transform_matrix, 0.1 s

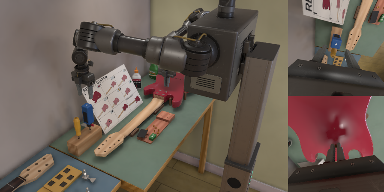R 478 -393 110, 0 0 -100, -100 2 0, 7. L 635 209 287, 0 0 -100, -100 2 0, 60. Base. Camera -228 1084 951, 45 -75 -49, -86 -51 -1
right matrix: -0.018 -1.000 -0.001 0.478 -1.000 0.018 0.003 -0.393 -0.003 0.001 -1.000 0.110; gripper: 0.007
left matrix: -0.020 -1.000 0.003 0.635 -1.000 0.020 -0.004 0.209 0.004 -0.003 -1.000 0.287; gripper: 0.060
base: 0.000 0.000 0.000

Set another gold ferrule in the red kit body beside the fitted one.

right matrix: -0.018 -1.000 0.002 0.491 -1.000 0.018 0.000 -0.459 0.000 -0.002 -1.000 0.110; gripper: 0.000
left matrix: -0.020 -1.000 0.003 0.635 -1.000 0.020 -0.003 0.210 0.003 -0.003 -1.000 0.286
